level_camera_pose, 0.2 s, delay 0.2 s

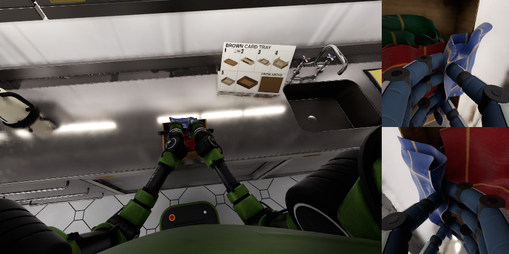R -7 818 438, -31 83 46, 2 49 -87, 0, tips 0 -8 146, 12 4 148, -12 5 148. L -70 810 431, -2 87 49, -9 -49 87, 0, tips 0 9 147, 12 -8 149, -12 -7 148. Base. Camera 917, 0 88 48, 100 0 0
R498705359469583546502549413000t500500500i500500500m500500500 L483702358498587549491451587000t500500500i500500500m500500500 B500500500

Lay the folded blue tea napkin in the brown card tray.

R498707353473582550503553415000t500514494i500489495m500488494 L482706351502584554490447584000t500484493i500515493m500511495
